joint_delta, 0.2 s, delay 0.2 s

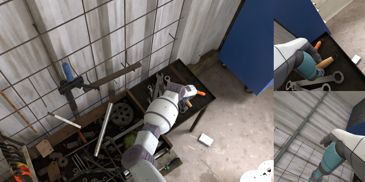R joints 77 37 -25 135 -140 65 -55, 644 -29 834, 32 95 -1, 95 -32 -3, 119, tips 21 -14 152, 30 130 154, 6 130 155. L joints 58 25 -41 63 58 -46 -35, 825 181 21, 6 4 -100, -70 71 -1, 18, tips 21 -38 153, 29 -76 154, 6 -76 154. Torso joints 476. Camera 60 396 1495, 46 5 -89, 16 -99 3

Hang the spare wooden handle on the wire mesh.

R500500500501500500500500t500500500 L491539514590483460563485t503476491i500517494m500508497
